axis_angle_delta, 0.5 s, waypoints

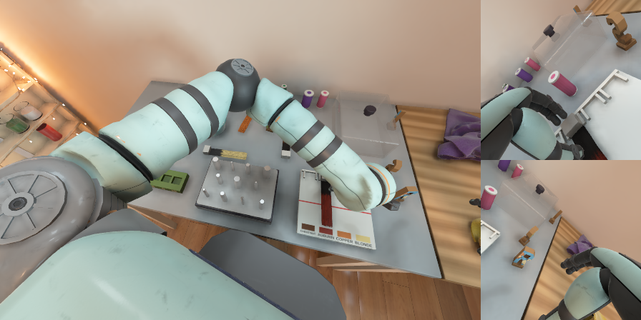R 390 -316 957, 0 0 -100, 100 0 0, 81, tips 13 -10 103, 18 89 104, 3 90 105. L 424 -67 858, 0 0 -100, -97 -25 0, 39, tips 13 -13 105, 18 -65 105, 3 -65 106. Base. Head 28 52. Camera 127 33 1343, 43 29 -86, 47 -88 -7

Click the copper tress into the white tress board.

right position: 0.1 0.0 0.0; rotation: 0.22 0.97 0.03 0.1
left position: 0.1 0.1 3.5; rotation: 0.11 0.33 -0.94 0.5; gripper: 3.1; thumb: 0.0 -0.3 0.0; index: 0.0 0.3 0.0; middle: 0.0 0.3 0.0
base: 0.0 0.0 0.0
